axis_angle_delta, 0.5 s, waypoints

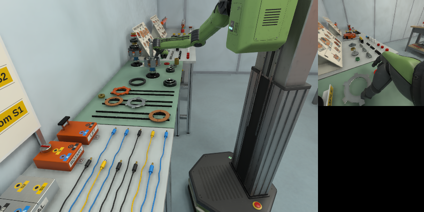R 363 -736 858, 28 -50 -82, -83 -55 5, 58, tips 15 -3 125, 15 97 125, 6 44 74, -10 40 66. Base. Camera 493 761 1303, -6 -86 -51, -99 10 -4

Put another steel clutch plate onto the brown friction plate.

position: 3.2 -2.8 -4.4; rotation: 0.14 -0.09 0.99 16.1; thumb: 0.0 -0.1 -0.1; index: 0.0 0.1 0.0; middle: 0.0 0.0 0.0; ring: 0.0 0.0 -0.1
base: 0.0 0.0 0.0
